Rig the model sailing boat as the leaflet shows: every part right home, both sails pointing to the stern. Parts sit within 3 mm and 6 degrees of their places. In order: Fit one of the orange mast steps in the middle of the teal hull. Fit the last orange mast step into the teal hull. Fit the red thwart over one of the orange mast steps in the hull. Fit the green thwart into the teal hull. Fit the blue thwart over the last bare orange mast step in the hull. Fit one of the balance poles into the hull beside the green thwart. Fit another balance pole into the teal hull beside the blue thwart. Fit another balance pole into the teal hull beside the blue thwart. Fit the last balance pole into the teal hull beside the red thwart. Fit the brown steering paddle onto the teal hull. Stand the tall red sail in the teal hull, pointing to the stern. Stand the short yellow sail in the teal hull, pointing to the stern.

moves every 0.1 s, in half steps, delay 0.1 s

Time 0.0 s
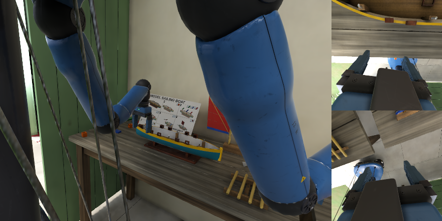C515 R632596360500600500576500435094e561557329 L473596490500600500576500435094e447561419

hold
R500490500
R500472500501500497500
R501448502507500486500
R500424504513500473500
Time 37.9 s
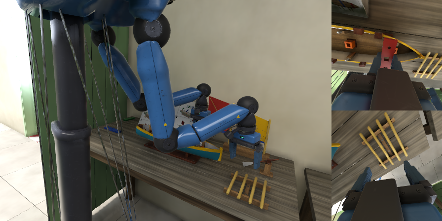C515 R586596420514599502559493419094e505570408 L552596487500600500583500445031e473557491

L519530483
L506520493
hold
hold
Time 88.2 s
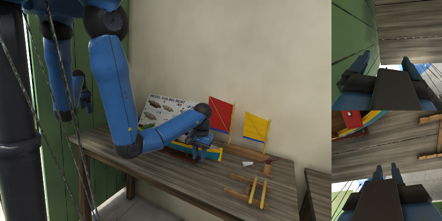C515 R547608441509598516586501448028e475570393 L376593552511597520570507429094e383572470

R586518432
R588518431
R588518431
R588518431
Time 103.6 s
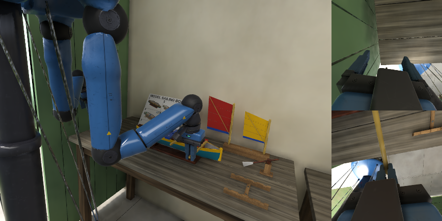C515 R529597424511598514585499448011e460572384 L376593552511597520570507429094e383572470

R409542542
R422540541501500502500
R446530538
R472520531
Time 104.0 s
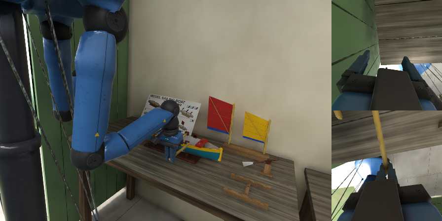C515 R511606433510598514585499448011e448571374 L376593552511597521570507429094e383572470

R489510520
hold
hold
hold
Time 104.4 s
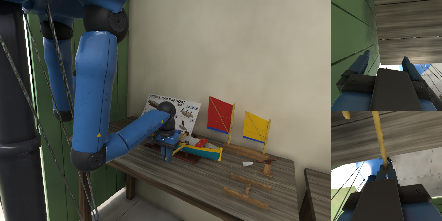C515 R509607436510598515585500448011e449571373 L376593552511597520570507429094e383572470

R504500505
R510500513501500502500
R511500517
R513500521
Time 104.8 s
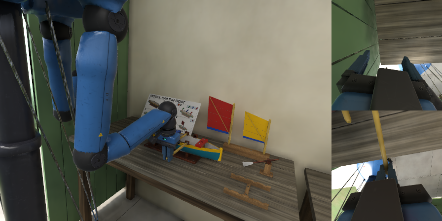C515 R510608438509598515585500448011e450571375 L376593552511597521570507429094e383572470

R516500528
R522500536
R529500549
R533498558
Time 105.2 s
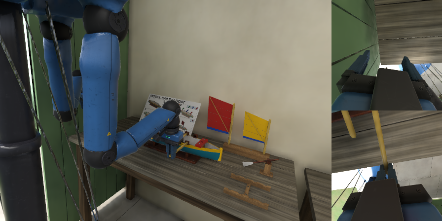C515 R515608445509598515585500448011e455572380 L376593552511597521570507429094e383572470

R536498561
R535500557
R528500547
R519498535
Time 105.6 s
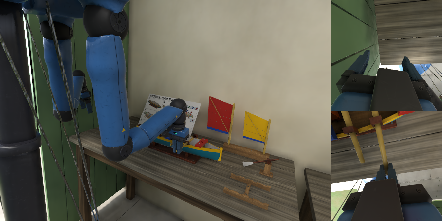C515 R522608458509599515585500448011e465572390 L376593552511597520570507429094e383572470

R515498526
R512498519
R510498518
R510498518
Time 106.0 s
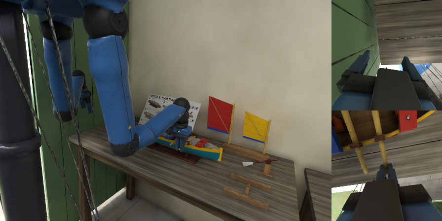C515 R526608463509599515585500448011e470571396 L376593552511597521570507429094e383572470

R506500510
hold
hold
hold
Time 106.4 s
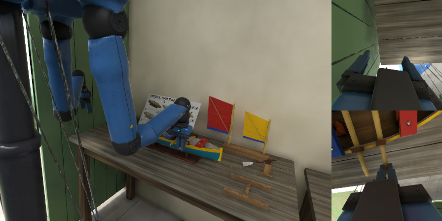C515 R527608465509599515585500448011e471570397 L376593552511597521570507429094e383572470

R501498502502500499517
hold
hold
hold
hold
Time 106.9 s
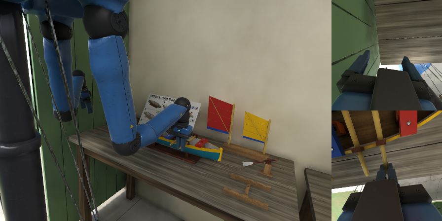C515 R527608465508599515585501448011e471570397 L376593552511597521570507429094e383572470

hold
hold
R499490498
R499478498
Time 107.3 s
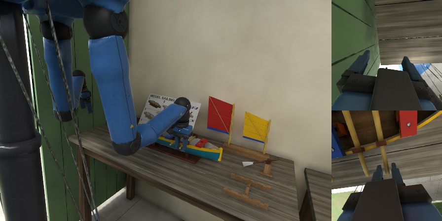C515 R527608465509598515585501448028e471570397 L376593552511597520570507429094e383572470

R500462500
R501454502
R501460502
R500472500
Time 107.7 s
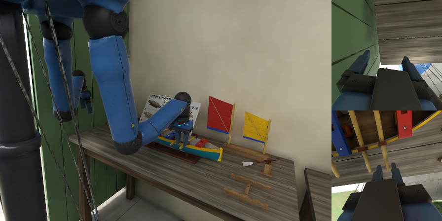C515 R527600465509598516585500448028e472570399 L376593552511597521570507429094e383572470

R499486498
hold
hold
hold
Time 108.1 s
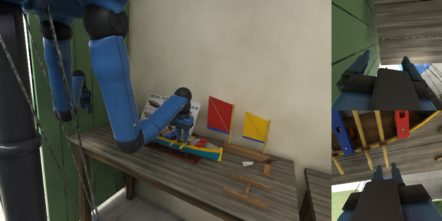C515 R527596465509598516585501448028e473570400 L376593552511597520570507429094e383572470

B502498502
B507493507
B514487515
B521480522
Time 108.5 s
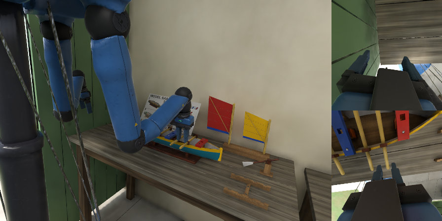C515 R528596467509598516586500449028e475570400 L376593552511597521571507430094e384572470

B528474529
B532471533
B535469536
B536467537
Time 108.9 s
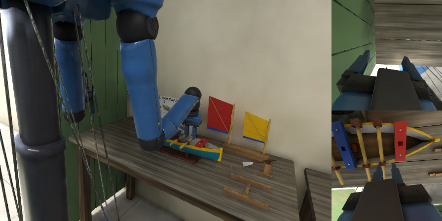C515 R540597478507598516590501457028e491570407 L381593549509597522577507437094e395572468

B535468537
B533471535
B529474531
R498498501 B523478525
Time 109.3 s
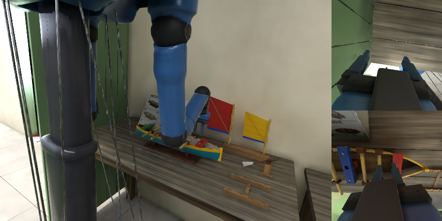C515 R552597493505598517595501467028e512570417 L386593546506597522584507446094e409572468

B516484517
B509491510
hold
hold
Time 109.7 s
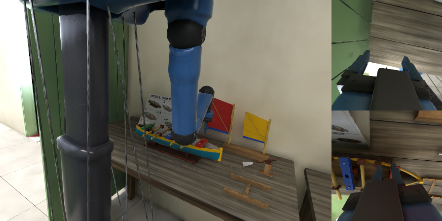C515 R557597500504598517596501472028e522570423 L389593545505597523586507450094e416572468

hold
hold
hold
hold
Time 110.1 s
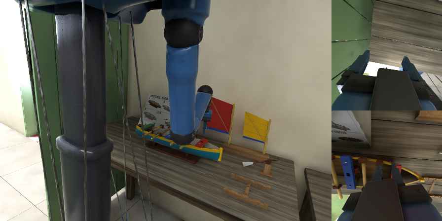C515 R556596500505598517596500472028e521570423 L388593545506597523586507449094e416572468

hold
hold
hold
R512498493498508501510
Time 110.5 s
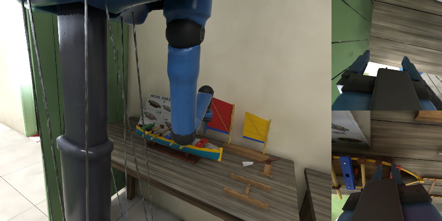C515 R556596500505598517596501472028e522570423 L388593545506597523586507449094e416572468

R530500488499518503500
R544502482498528505500
R555502477499534507500
R558500474498538505500
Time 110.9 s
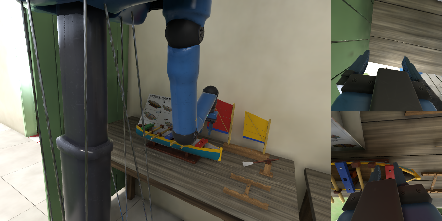C515 R563597497504599515590503457038e523569424 L388593545506597523586507449094e416572468

R556500472496538506500
R556500474496538506500
R558502474498538505500
R558504474498538505500
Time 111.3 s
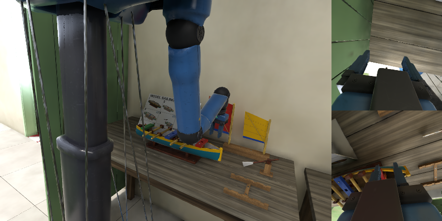C515 R576597491503599512573506432038e528568425 L388593545506597523586507449094e416572468

R559502475496536506500
R560502473496536506500
R560504473498538505500
R558504474498538505500
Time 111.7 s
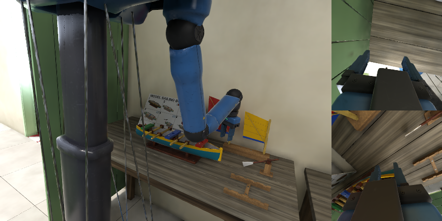C515 R589598484501600509551507414038e534567426 L388593545506597523586507449094e416572468

R560502473496536506500
R560504473496536506500
R559504475498536505500
R556504474498536505500
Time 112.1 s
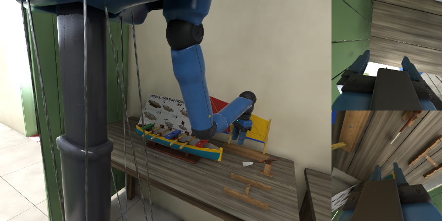C515 R602599478499600507524507403038e542564427 L388593545506597523586507449094e416572468

R556504474498538505500
R558504474496538506500
R558504474496536506500
R561504475498536505500
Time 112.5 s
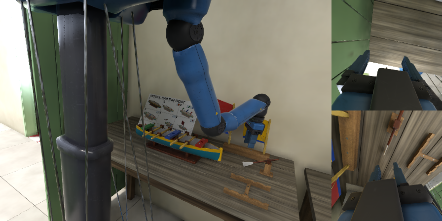C515 R615600472495600506496505400038e550560428 L388593545506597523586507449094e416572468

R563504474498536505500
R564506471498536505500
R564512471498536505500
R553516476496536506500
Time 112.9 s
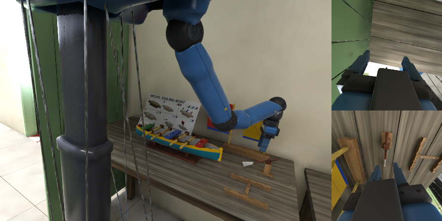C515 R629602466492600506468503405038e561554428 L388593545506597523586507449094e416572468

R541518483498534505500
R526522489499524503500
R515526494498512501500
R506516498
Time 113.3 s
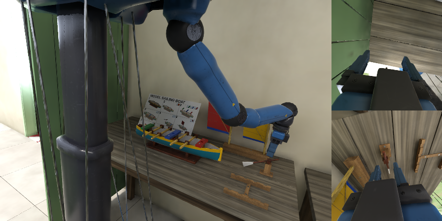C515 R637606463489599506448500414038e569548428 L388593545506597523586507449094e416572468

R502504499
hold
hold
R498510501502500499500
R498520501
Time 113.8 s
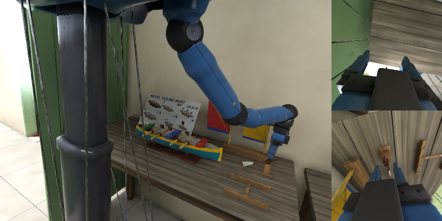C515 R638608462490599506448499415038e570547428 L388593545506597523586507449094e416572468

R500526500
R500528500
R500526500
R500522500
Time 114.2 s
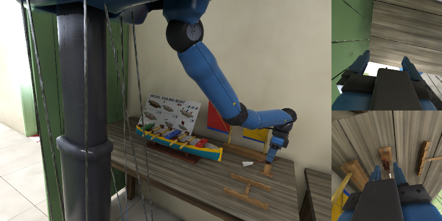C515 R637613462490599506448500415038e570547428 L388593545506597523586507449094e416572468

R500512500
hold
hold
R500498500502500499462
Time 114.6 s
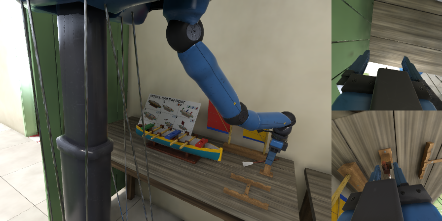C515 R637616463490599506448500415038e570547428 L388593545506597523586507449094e416572468

hold
hold
hold
hold
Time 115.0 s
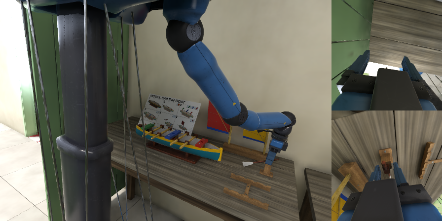C515 R637616463490599507448501415034e570547428 L388593545506597523586507449094e416572468

hold
hold
hold
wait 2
R498482501
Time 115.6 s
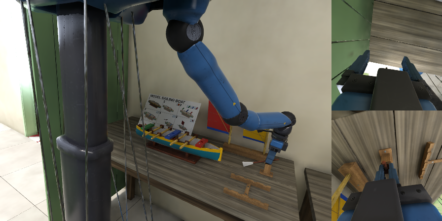C515 R637616463490599507448501415015e570547428 L388593545506597523586507449094e416572468

R498462501
R493442503
R483430507
R462432518
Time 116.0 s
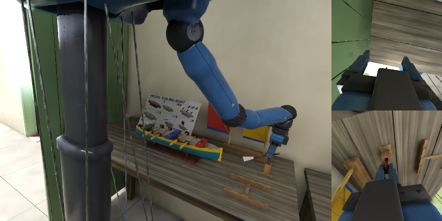C515 R636607463491599507448501415015e568549428 L388593545505597523586507449094e416572468

R439444530
R418458543502500499500
R406470550503500497500
R402478552508502492500
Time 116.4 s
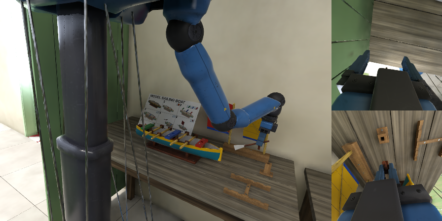C515 R622595471492599508448503415015e560554429 L388593545505597523586507449094e416572468

R402482552511502491500
R400484552512502493500
R399484555512502493500
R399484555511500495500
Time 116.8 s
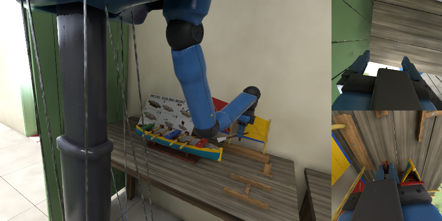C515 R601591483499599516447513416015e545563428 L388593545505597523586507449094e416572468

R400484552511500500500
R400484552510500502500
R399484553508500503500
R399484553507500506500
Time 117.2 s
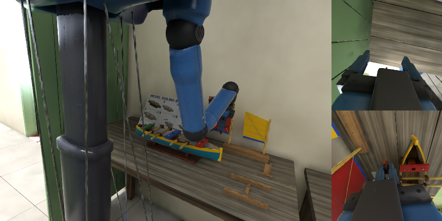C515 R579588495501597523447520418015e533567427 L388593545505597523586507449094e416572468

R399484553507500506500
R400482550507500506500
R400482550505498507500
R398484551504498509500
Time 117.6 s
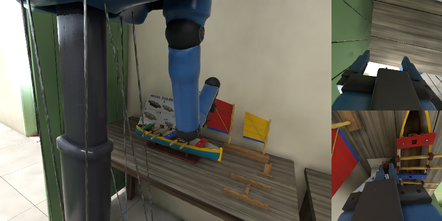C515 R557584507498596527446522419015e526567429 L388593545505597523586507449094e416572468

R398484551501500508500
R398482551501500508500
R400482550501498508500
R399484549499498507500
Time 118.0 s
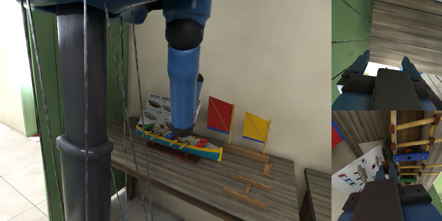C515 R534580518492596528445520419015e521566435 L388593545505597523586507449094e416572468

R398486547497498508500
R397488545494498507500
R396492541492498506500
R393500534489498505500
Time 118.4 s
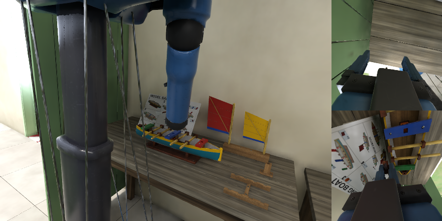C515 R512578529488596524446514417015e516563444 L388593545505597523586507449094e416572468

R392508528486498502500
R392514521483496501500
R394520516482496499500
R396528515489498500500
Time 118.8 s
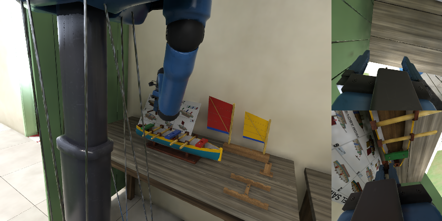C515 R488580535486598512448503415015e507557454 L388593545505597523586507449094e416572468

R400536514
R418544510
R442548507
R471546503
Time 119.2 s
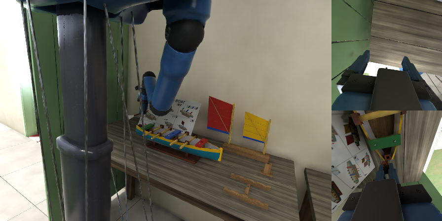C515 R468589538486599509448500415015e497552459 L388593545506597523586507449094e416572468

R493538503
R503524501
hold
hold
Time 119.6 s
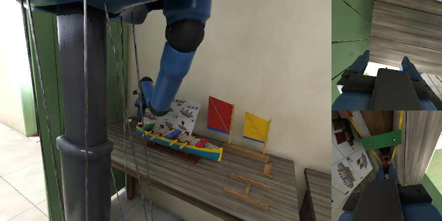C515 R466596539486599509448501415015e496553458 L388593545506597523586507449094e416572468

hold
R500504500
R500512500499502503500
R501514502
R501514502
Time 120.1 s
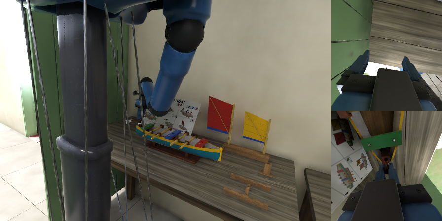C515 R466597539485598509447500415015e496553458 L388593545506597523586507449094e416572468

R500512500
R499514498
R499514498
R500512500
